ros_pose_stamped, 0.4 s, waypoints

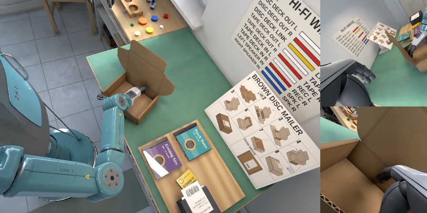R 494 -51 805, 13 5 -99, 90 41 14, 96, tips 16 -21 117, 21 117 117, 5 115 119. L 503 319 1061, 13 -13 -98, -70 69 -18, 80, tips 15 1 125, 21 -94 126, 4 -94 126. Base. Camera 289 -439 1660, 32 32 -89, 87 -47 14
right_pose: {position: {x: 0.4941, y: -0.0511, z: 0.8050}, orientation: {x: 0.540, y: 0.839, z: 0.055, w: 0.042}}
right_gripper: {position: 0.0960}
right_thumb: {thumb_x: 0.0155, thumb_y: -0.0214, thumb_z: 0.1172}
right_index: {index_x: 0.0214, index_y: 0.1172, index_z: 0.1172}
right_middle: {middle_x: 0.0051, middle_y: 0.1149, middle_z: 0.1190}
left_pose: {position: {x: 0.5028, y: 0.3189, z: 1.0611}, orientation: {x: -0.384, y: 0.919, z: -0.082, w: 0.034}}
left_gripper: {position: 0.0799}
left_thumb: {thumb_x: 0.0149, thumb_y: 0.0008, thumb_z: 0.1245}
left_index: {index_x: 0.0212, index_y: -0.0941, index_z: 0.1259}
left_middle: {middle_x: 0.0037, middle_y: -0.0941, middle_z: 0.1258}
base: {forward: 0.0000, left: 0.0000, turn_left: 0.000}

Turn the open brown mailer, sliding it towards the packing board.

right_pose: {position: {x: 0.5356, y: -0.1054, z: 0.8049}, orientation: {x: 0.399, y: 0.914, z: 0.063, w: 0.027}}
right_thumb: {thumb_x: 0.0151, thumb_y: -0.0141, thumb_z: 0.1200}
right_index: {index_x: 0.0214, index_y: 0.1101, index_z: 0.1204}
right_middle: {middle_x: 0.0038, middle_y: 0.1142, middle_z: 0.1199}
left_pose: {position: {x: 0.5030, y: 0.3182, z: 1.0609}, orientation: {x: -0.383, y: 0.919, z: -0.082, w: 0.034}}
left_thumb: {thumb_x: 0.0150, thumb_y: 0.0007, thumb_z: 0.1245}
left_index: {index_x: 0.0211, index_y: -0.0943, index_z: 0.1259}
left_middle: {middle_x: 0.0037, middle_y: -0.0944, middle_z: 0.1258}
base: {forward: -0.0001, left: 0.0000, turn_left: 0.000}
